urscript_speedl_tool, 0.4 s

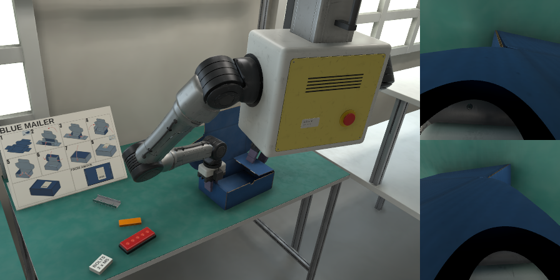R 248 845 1355, -38 87 -31, 68 49 54, 64. L 61 880 1206, 0 100 0, 79 0 62, 9. Base. Camera 1733, 3 49 87, 100 -7 0

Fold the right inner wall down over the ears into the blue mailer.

speedl(in_tool([0.001, -0.016, 0.032, -0.70, 0.00, -0.01]), a=5) # right
rq_move(105) # right
speedl(in_tool([0.000, 0.000, 0.000, 0.00, 0.00, 0.00]), a=5) # left
rq_move(255) # left
set_base([0.000, 0.000, 0.000])
